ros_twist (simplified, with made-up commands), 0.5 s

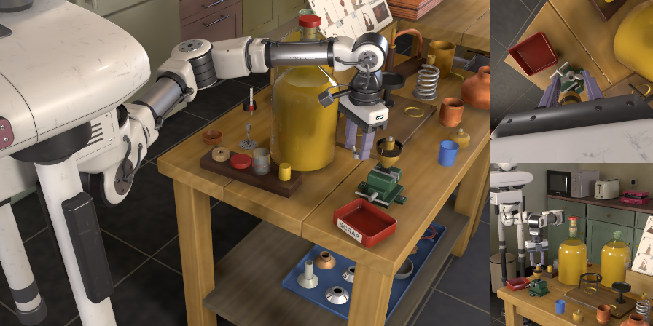R 770 -175 139, 0 1 -100, 35 94 1, 43. Base. Camera -134 -722 802, 59 58 -56, 70 -72 -1

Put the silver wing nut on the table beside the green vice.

twist: {linear: {x: -0.054, y: 0.035, z: -0.141}, angular: {x: -0.02, y: 0.02, z: -1.26}}
gripper: {position: 0.040}
cmd_vel: {linear: {x: 0.000, y: 0.000}, angular: {z: 0.000}}
